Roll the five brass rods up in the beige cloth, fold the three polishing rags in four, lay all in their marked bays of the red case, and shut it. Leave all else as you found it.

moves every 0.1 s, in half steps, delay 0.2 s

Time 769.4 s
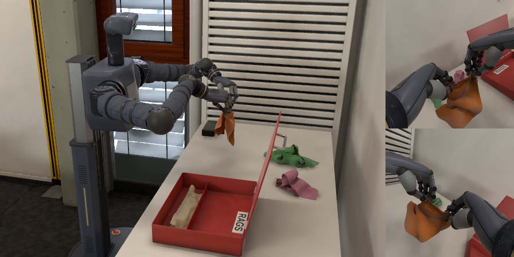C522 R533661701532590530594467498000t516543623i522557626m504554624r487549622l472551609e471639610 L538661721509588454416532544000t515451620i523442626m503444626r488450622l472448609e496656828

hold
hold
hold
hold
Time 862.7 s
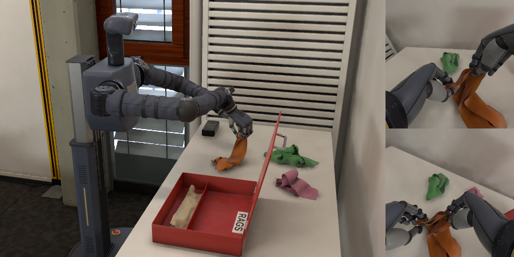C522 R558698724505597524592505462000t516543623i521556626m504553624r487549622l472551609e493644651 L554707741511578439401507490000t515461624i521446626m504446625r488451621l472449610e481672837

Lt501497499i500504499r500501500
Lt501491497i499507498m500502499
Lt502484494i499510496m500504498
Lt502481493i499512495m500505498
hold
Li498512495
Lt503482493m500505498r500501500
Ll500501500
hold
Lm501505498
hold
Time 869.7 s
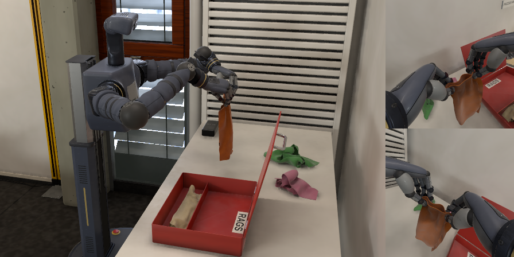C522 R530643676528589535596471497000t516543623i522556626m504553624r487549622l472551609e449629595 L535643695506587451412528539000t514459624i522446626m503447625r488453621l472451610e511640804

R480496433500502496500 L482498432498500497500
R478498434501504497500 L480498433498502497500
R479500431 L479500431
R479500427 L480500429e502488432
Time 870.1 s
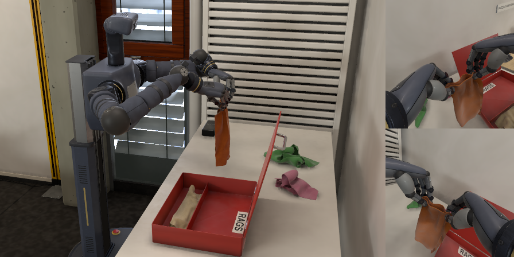C522 R525642661531589534595469495000t516543623i522556626m504553624r487549622l472551609e434631589 L530642680507586450413530539000t514459624i522446626m503447625r488453621l472451610e514639789

R478500421 L479500422e498482425
R476500417 L476500417e495484422
R477502419 L477500419
R478502425 L478502425
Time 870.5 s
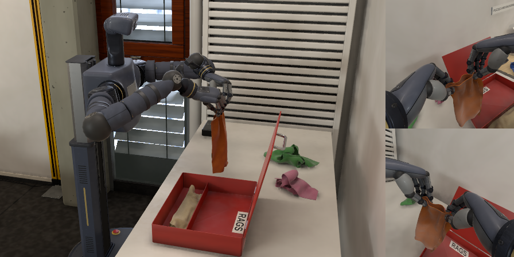C522 R520642645532588534595468494000t516543623i522556626m504553624r487549622l472551609e420635585 L526642664508586450414531540000t514459624i522446626m503447625r488453621l472451610e514636774

R483502438 L481502439
R488504454 L486504455e489482460
R492510474 L491510475e494478485
R495522491499500503500 L493520492501500502500e498486501
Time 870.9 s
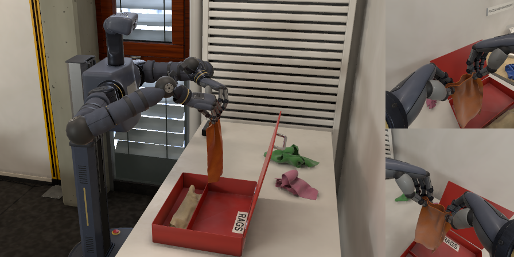C522 R516642628532588534595468494000t516543623i522556626m504553624r487549622l472551609e408637585 L521643647508586450414531540000t514459624i522446626m503447625r488453621l472451610e512634758

R496544500 L496542500502502503500e501490511
R497564502499498503500 L498564501e503502510
R497562502500498504500 L498562501501502502500
R497548499 L497548502
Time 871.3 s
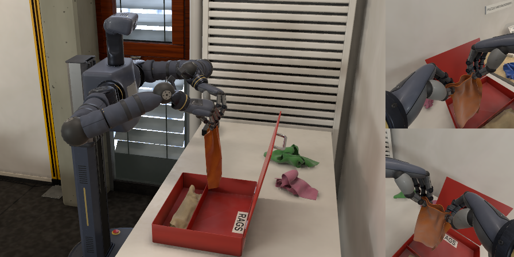C522 R514648625531589534595469494000t516543623i522556626m504553624r487549622l472551609e404638585 L519648644506587451414530541000t514459624i522446626m503447625r488453621l472451610e511630756

R498526501 L499526503501500502500
R499508503
L498500501
hold
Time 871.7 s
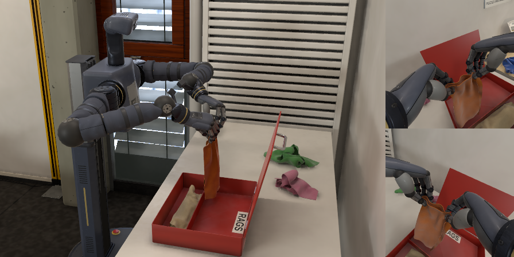C522 R514659625529589534596471494000t516543623i522556626m504553624r487549622l472551609e401639586 L519659644505587451414528541000t514459624i522446626m503447625r488453621l472451610e512635757

L500500500
hold
hold
hold
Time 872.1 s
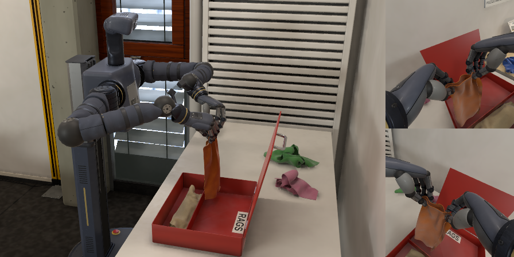C522 R513659625529589534596471494000t516543623i522556626m504553624r487549622l472551609e401639586 L519659644505587451413528541000t514459624i522446626m503447625r488453621l472451610e512635757

hold
hold
L501498502
hold
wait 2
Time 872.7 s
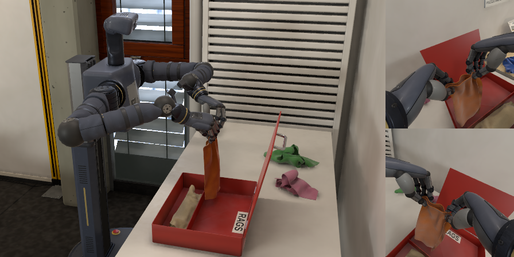C522 R514659625529589534596471494000t516543623i522556626m504553624r487549622l472551609e401639586 L519659644505587451413528541000t514459624i522446626m503447625r488453621l472451610e512635757

hold
hold
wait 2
R500508500 L500510500
R502520499499498503500 L500520500501502502500
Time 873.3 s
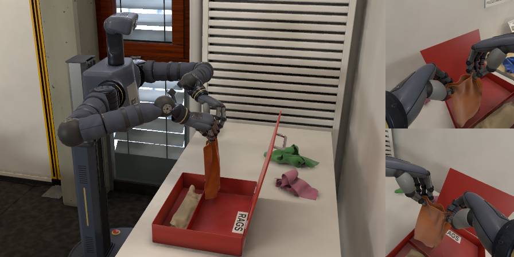C522 R514659625529589534596471494000t516543623i522556626m504553624r487549622l472551609e401639586 L519659644505587451413528541000t514459624i522446626m503447625r488453621l472451610e512635757

R504530500500498504500 L504528500502502503500
R508534498500498504500 L511534499503502505500
R516530496499498505500 L517532497
R525524495499498505500 L525524495502502503500e500508500
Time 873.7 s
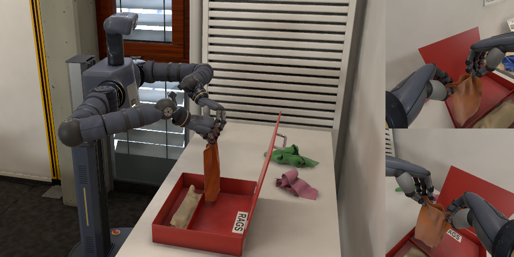C522 R514662625527590535596473495000t516543623i522556626m504553624r487549622l472551609e402639586 L519662644503588452413527542000t514459624i522446626m503447625r488453621l472451610e512637757

R533522493 L533520493502502503500e500506500
R536520491500500504500 L534520492502502503500e500508496
R533522490 L532524491502502503500e499508494
R530524492499500503500 L530524492
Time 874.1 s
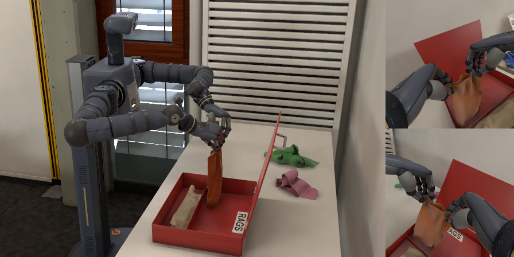C522 R519668623524591534597476497000t516543623i522556626m504553624r487549622l472551609e407639585 L524668643500589453413523544000t514459624i522446626m503447625r488453621l472451610e512640757

R528524493 L528524493
R528526493 L528524493501500502500
R528526493500498500500e525500499 L528526493
R527526494499498503500e526498501 L528528493
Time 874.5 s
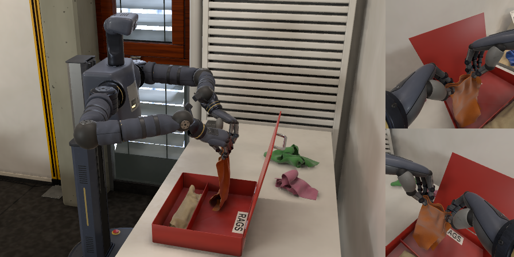C522 R526674621521591534598479497000t516543623i522556626m504553624r487549622l472551609e415641585 L531674641498589454413521545000t514459624i522446626m503447625r488453621l472451610e511642755

R527528494e529502502 L527528494500502500500
R527528491e527504503 L527528494501502502500
R527526491 L527528494
R526528492 L527528494
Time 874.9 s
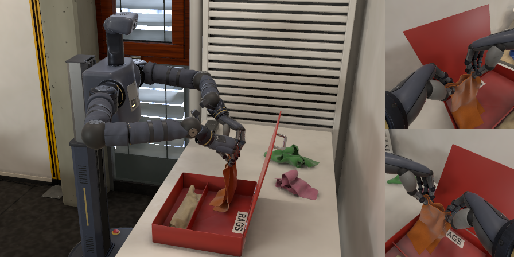C522 R532680620519592534598480498000t516543623i522556626m504553624r487549622l472551609e421641585 L537680639497589455413520546000t514459624i522446626m503447625r488453621l472451610e511645753

R525530495 L527528494
R525528495 L525528495499498498500
R526528492501502497500 L525528495498498497500
R526528492 L525530495
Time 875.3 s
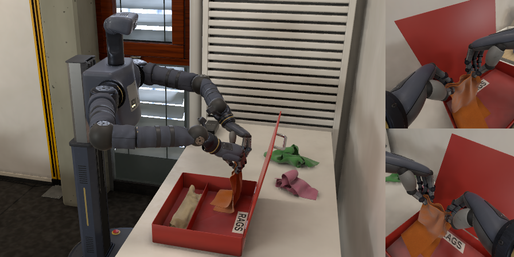C522 R538686618519592534598480498000t516543623i522556626m504553624r487549622l472551609e427643586 L543686638496589456413519546000t514459624i522446626m503447625r488453621l472451610e509649751

R524528493 L525530495
R525528495501500497500 L524528493499498498500
R520522495e513528506 L520524495
R512516498499502498500e510536506 L512516498499500498500
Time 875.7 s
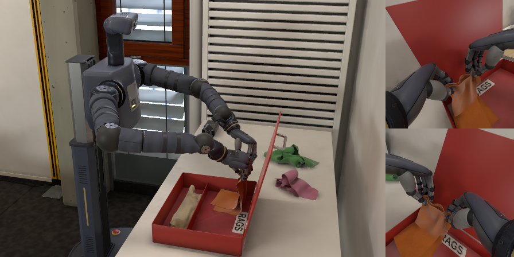C522 R544693617520592535598479498000t516543623i522556626m504553624r487549622l472551609e432645588 L549693636497589455413520546000t514459624i522446626m503447625r488453621l472451610e508652748

R505510497e502524503 L506506499
hold
hold
hold
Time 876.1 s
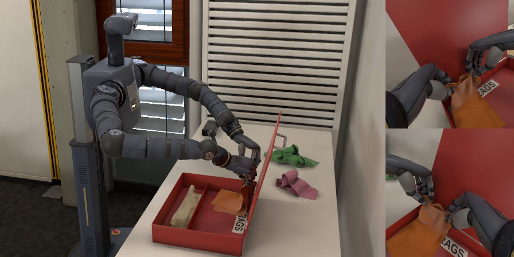C522 R547697616522591534597478497000t516543623i522556626m504553624r487549622l472551609e434651589 L552697635498589454413521545000t514459624i522446626m503447625r488453621l472451610e506655745

hold
hold
hold
Lt503484493i498512495m501504498r500499500l500498500
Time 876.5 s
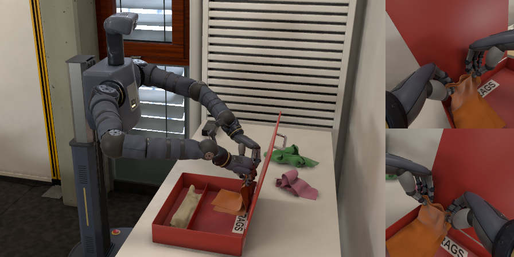C522 R547697616522591534597478497000t516543623i522556626m504553624r487549622l472551609e434651589 L552697635499589454413522545000t514459624i522446626m503447625r488453621l472451610e506654745

Lt502494497i499503498m501498499r499492501l499494500
Lt501506500i499493499m501492500r500490500l501489500
Lt501510501i500490500m500490501r500487500l500485500
Lt501512501i500490499m500491501r500489500l500489500
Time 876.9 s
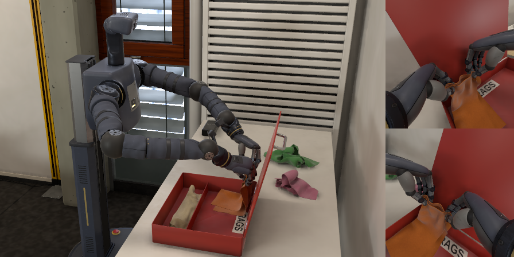C522 R547697616522591534597478497000t516543623i522556626m504553624r487549622l472551609e434651589 L552697635499589454413522545000t514459623i521446626m504446624r487449622l472448609e506654745

Lt500507501i500495500m500496500l500493500
Lm500499500
hold
hold
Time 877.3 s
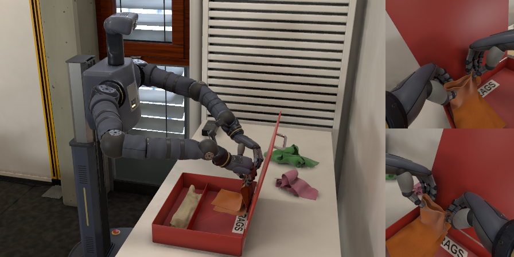C522 R547697616522591534597477497000t516543623i522556626m504553624r487549622l472551609e434651589 L552697635499589454413522545019t515470624i521436625m504437625r487437622l472435610e506654745

hold
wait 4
L500484509
L501468518
L501460522e515474526
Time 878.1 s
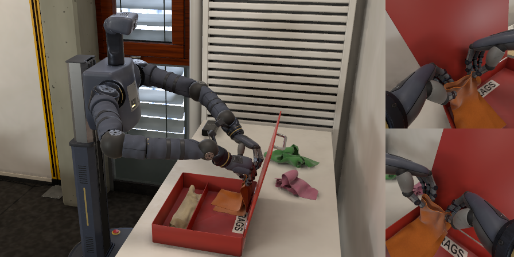C522 R547697616522591534597478497000t516543623i522556626m504553624r487549622l472551609e434651589 L552696635498589454413522545019t515470625i521436625m504437625r487436622l472434610e506654745

L495464519502504499500
L483484510505514497500
L471504502506522494500
L459520496508524493500
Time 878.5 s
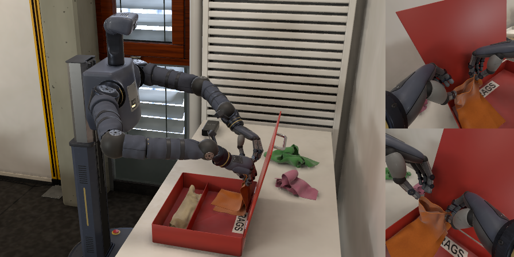C522 R547697616522591534597477497000t516543623i522556626m504553624r487549622l472551609e434651589 L552689640498589455415522547019t515470625i521436625m504437625r487436622l472434610e509650750

L449526495510526494500
L446530494510526494500
L448532493509526495500e499504498
L451534487508524493500e497502486
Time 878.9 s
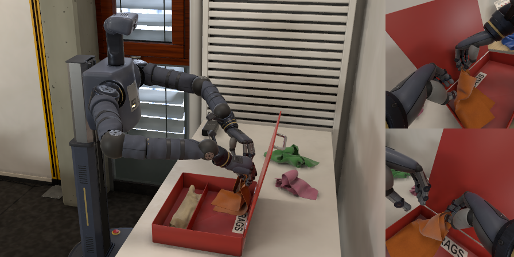C522 R547697616522591534597478497000t516543623i522556626m504553624r487549622l472551609e434651589 L542693639495592462426522564019t515470625i521436625m504437625r487436622l472434610e510651752

L455534482509522492500e492508482
L454538476509520492500e486526476
L455542473509520492500e482534469
L459546473509520492500
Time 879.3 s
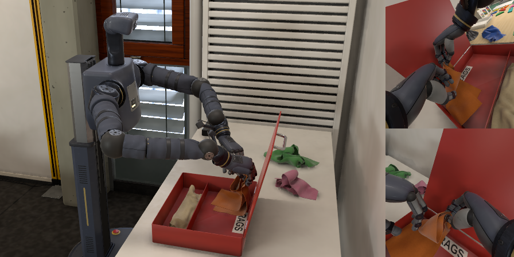C522 R547697616522591534597478497000t516543623i522556626m504553624r487549622l472551609e434651589 L531701636494595470440521577019t515470625i521436625m504437625r487436622l472434610e509652750

L465548474508520493500e478530466
L474548483508518493500e478538473
L483552491506516494500
L493556495502510496500
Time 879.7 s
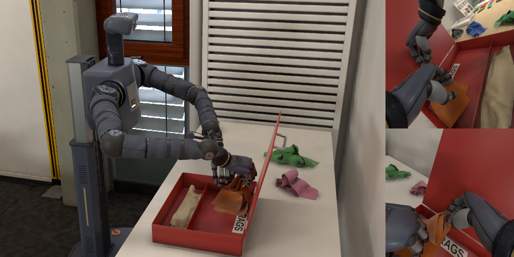C522 R547697616522591534597477497000t516543623i522556626m504553624r487549622l472551609e434651589 L523712631495597477454518587019t515470625i521436625m504437625r487436622l472434610e504659743

L497558499
L498546501500500500500
L498534501
L500518500
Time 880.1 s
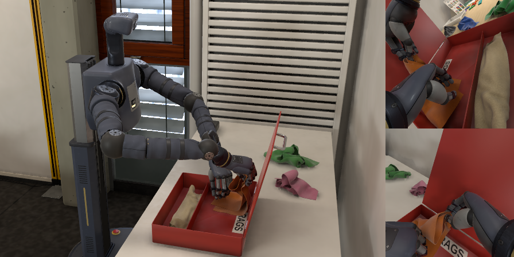C522 R547697616522591534597478497000t516543623i522556626m504553624r487549622l472551609e434651589 L521724630496598479460517590019t515470625i521436625m504437625r487436622l472434610e500666740

L501506502
hold
hold
hold
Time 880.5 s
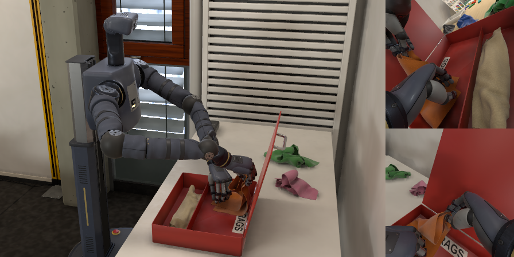C522 R547697616522591534597477497000t516543623i522556626m504553624r487549622l472551609e434651589 L521727630496598479460517590019t515470625i521436625m504437625r487436622l472434610e499669739

hold
L500500500
L498504501497500499500
L497506502496502500500
L497508502493502500500
L498506501
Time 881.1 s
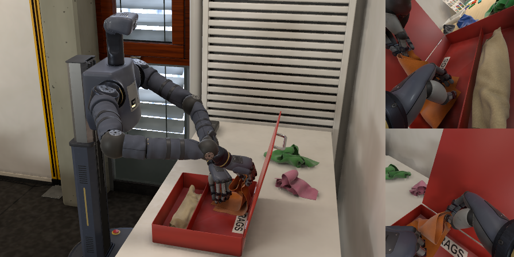C522 R547697616522591534597478497000t516543623i522556626m504553624r487549622l472551609e434651589 L521728630496598478460518590019t515470625i521436625m504437625r487436622l472434610e499669739

L498506501496500500500
hold
hold
hold
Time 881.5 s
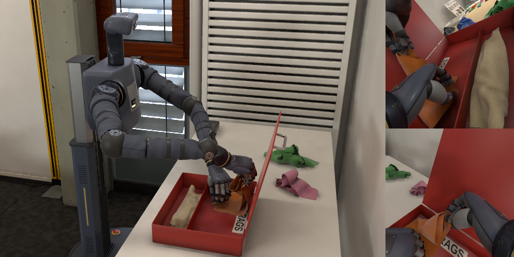C522 R547697616522591534597478497000t516543623i522556626m504553624r487549622l472551609e434651589 L520729630496597475461522589019t515470625i521436625m504437625r487436622l472434610e499671741

hold
L500500500
L500502500
L500504500
L500504500
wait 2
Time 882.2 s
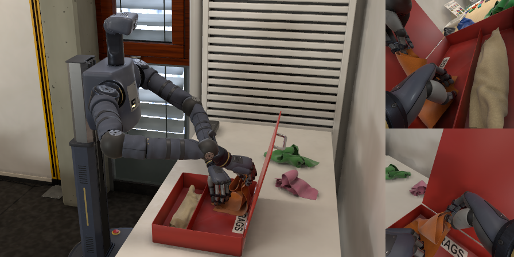C522 R547697616522591534597477497000t516543623i522556626m504553624r487549622l472551609e434651589 L520730630496597474461522589018t515470624i521436625m504437625r487436622l472434610e499672741

L499502498
L500502496497500499500
L500502493496500500500
L500502491496500500500
L499502489496498500500
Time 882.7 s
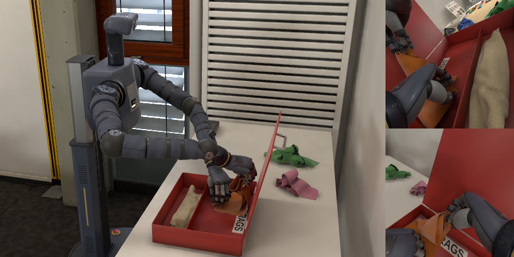C522 R547697616522591534597477497000t516543623i522556626m504553624r487549622l472551609e434651589 L520730629496596473461523589018t515469624i521436625m504437625r487436622l472434610e498672741

L499502489496498500500
L499502489495500499500
L499502489495500499500
L500502491494498501500
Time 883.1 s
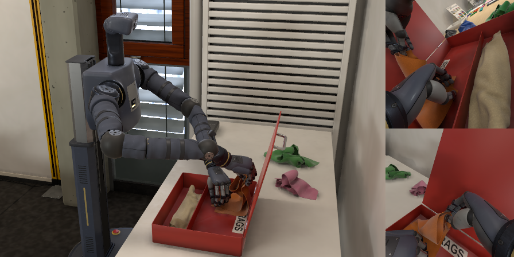C522 R547697616522591534597477497000t516543623i522556626m504553624r487549622l472551609e434651589 L520730627496595470460526588018t515469624i521436625m504437625r487436622l472434610e497673739

L500502491494498501500
L499502489496500500500
L500502488496500500500
L500502488496500500500
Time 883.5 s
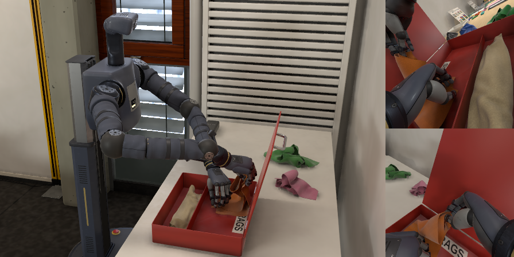C522 R547697616522591534597477497000t516543623i522556626m504553624r487549622l472551609e434651589 L520730625496594466459530586017t515469624i521436625m504437625r487436622l472434610e496674739

L499502489496498500500
L500502491496498500500t499502500
L499502494496500500500
hold
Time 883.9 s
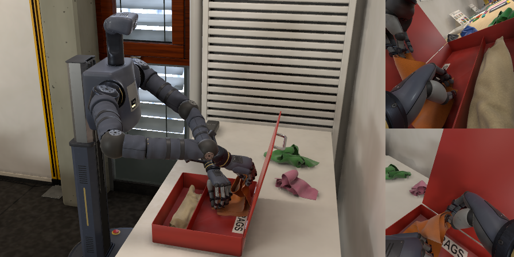C522 R547697616522591534597477497000t516543623i522556626m504553624r487549622l472551609e434651589 L520729622496593463459532585017t515469624i521436625m504437625r487436622l472434610e495675737

hold
Lt500502501
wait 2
R502500503500498500500 L504502502 B500500498
R507500508 L506502506500498500500t501503501 B500500494
R507500508500498500500e505516504 L507502508 B500500490
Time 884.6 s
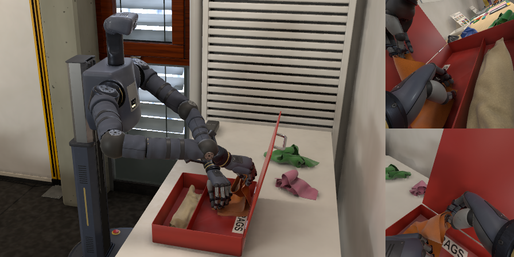C522 R547697616522591534597477497000t516543623i522556626m504553624r487549622l472551609e434651589 L520729622496592462459533585017t515469624i521436625m504437625r487436622l472434610e494675736

R507500508e507520505 L507502508500498500500 B500500487
R510502513500498500500e511524507 L509502511t500503500 B500500486
R514500517500496500500e513534511 L512504514500496500500 B500500486
R516500521500496500500e516530512 L516504516500494500500 B500500487
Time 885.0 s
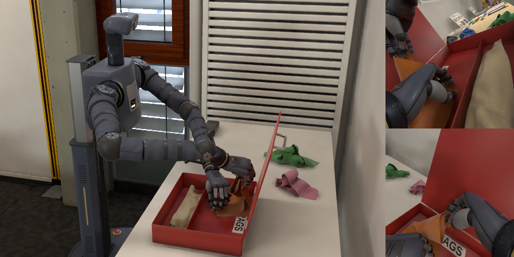C522 R545697614523591534597477495000t516543623i522556626m504553624r487549622l472551609e432654589 L518729620495592462460533586018t515470625i521436625m504437625r487436622l472434610e495675735

R517500522500496500500 L515502519500496500500 B500500489
R516498521500496500500 L514502517500496500500 B500500492
R514500517 L513502515500496500500
R513500515500498500500 L513502515500496500500
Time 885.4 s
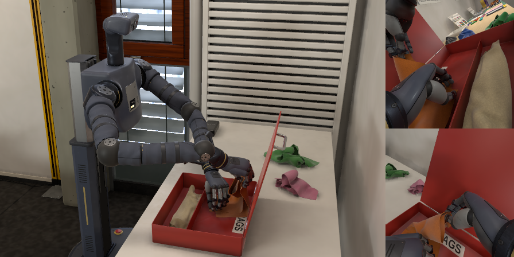C522 R544697613523591534597478495000t516543623i522556626m504553624r487549622l472551609e430659590 L517729619495592462461533586018t515470624i521436625m504437625r487436622l472434610e497676735

R511500515500496500500 L512502514
R509500511 L508502509500498500500
L505502504
Lt498502501
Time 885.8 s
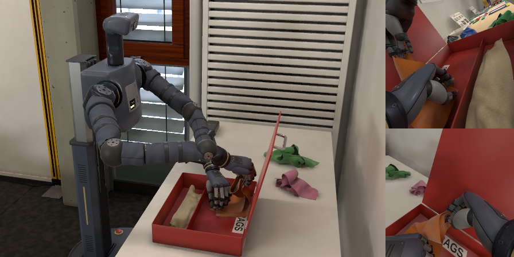C522 R546697615522591534597478497000t516543623i522556626m504553624r487549622l472551609e433660591 L519729621496592462459533585018t516470624i521436625m504437625r487436622l472434610e499677737

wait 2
R500500500
hold
L500500500t498503500
R500500500501504502500
R500500500499508503500
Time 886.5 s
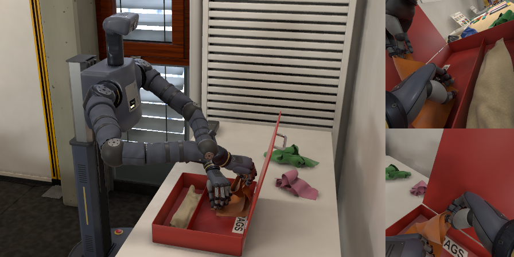C522 R547697616522591534597478497000t516543623i522556626m504553624r487549622l472551609e433660591 L520729621496592462459533585018t516469625i521436625m504437625r487436622l472434610e499677738

R500500500499514505500
R500500500498520508500
R500502500499522510500
R501502502499522510500 Lt499501500
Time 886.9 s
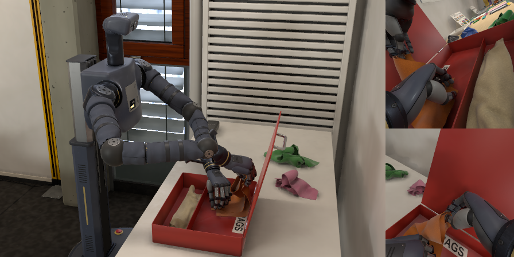C522 R547697616522592533598480491000t516543623i522556626m504553624r487549622l472551609e433659591 L520729621496592462459533585019t515470624i521436625m504437625r487436622l472434610e499677738

R501502502499522510500
R500500500498522508500
R500502500496522509500
R500502500497522511500
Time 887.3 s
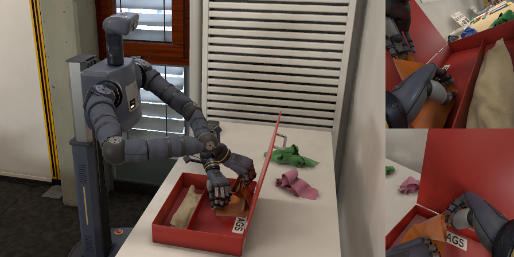C522 R547697616520594529596487475000t516543623i522556626m504553624r487549622l472551609e435658591 L520729621496592462459533585019t514470624i521436625m504437625r487436622l472434610e499677738

R500502500499522510500 Lt500501501
R501502502499520510500
R501502502499520510500
R500502500499522510500 Lt500501500
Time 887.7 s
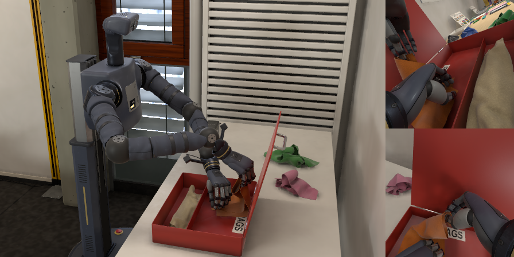C522 R547698615518595524591493459000t516543623i522556626m504553624r487549622l472551609e438657592 L520729621496592462459533585019t514470624i521436625m504437625r487436622l472434610e499677738

R498502501498518508500
R500500500499512505500
R500500500499508503500 Lt500501500
R500500500
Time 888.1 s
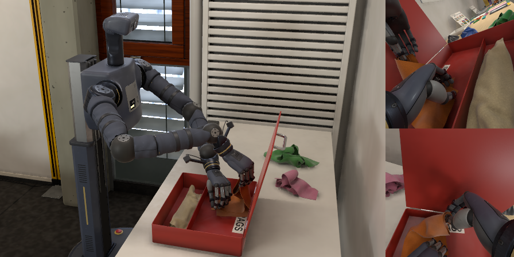C522 R546698615514597520584499445000t516543623i522556626m504554624r487549622l472551609e441657594 L520729621496592462459533585018t515470625i521436625m504437625r487436622l472434610e499677738

hold
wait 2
R502500503 L501500502 B500500499
R503500505500498500500 L504500502 B500500497
R504500507 L506500506500498500500t501501500 B500500494
